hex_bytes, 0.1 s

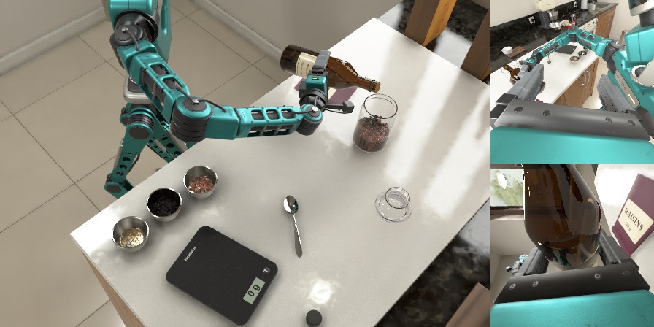R 225 952 997, 31 8 95, 15 98 -13, 79. L -31 695 1288, -12 28 -95, -95 24 19, 94. Camera 1109, 1 81 58, 100 -1 0

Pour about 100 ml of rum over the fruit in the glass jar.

80D8037F37FB81B80659E800800800800800800000
